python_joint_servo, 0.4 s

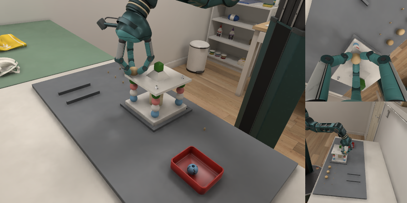R joints -30 18 85 12 -65 161, 478 252 154, 0 -1 -100, -67 -74 0, 23, tips 0 -20 152, 17 10 152, -17 10 152. Torso joints 836. Base. Camera 425 835 429, -1 -83 -56, -100 -2 5
arm.servo_j([-0.521, 0.322, 1.482, 0.213, -1.141, 2.808])
arm.gripper.move(0.023)
arm.move_thumb(0.000, -0.020, 0.152)
arm.move_index(0.017, 0.010, 0.152)
arm.move_middle(-0.017, 0.010, 0.152)
torso.move(0.836)
base.move(0.000, 0.000, 0.000)

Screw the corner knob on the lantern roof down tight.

arm.servo_j([-0.447, 0.384, 1.382, 0.545, -1.325, 2.218])
arm.gripper.move(0.032)
arm.move_thumb(0.000, -0.026, 0.152)
arm.move_index(0.022, 0.012, 0.152)
arm.move_middle(-0.022, 0.013, 0.152)
